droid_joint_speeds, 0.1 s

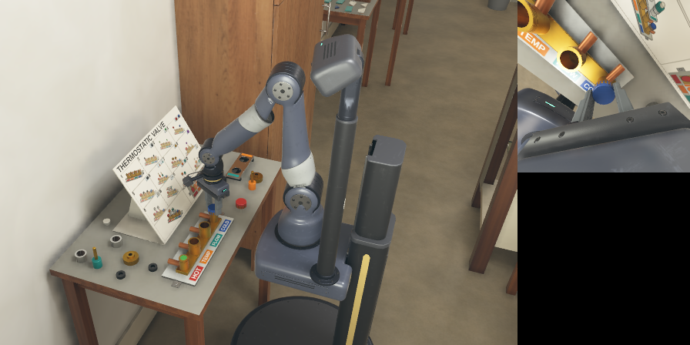R joints -7 17 119 0 44 -55, 349 35 73, 0 0 -100, 88 -48 0, 37. Torso joints 485. Base. Camera -205 1280 1218, 25 -77 -59, -95 -32 3

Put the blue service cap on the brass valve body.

[0.00, 0.00, 0.00, 0.00, 0.00, 2.24, 0.75, 0.000, 0.000, 0.000, 0.00]
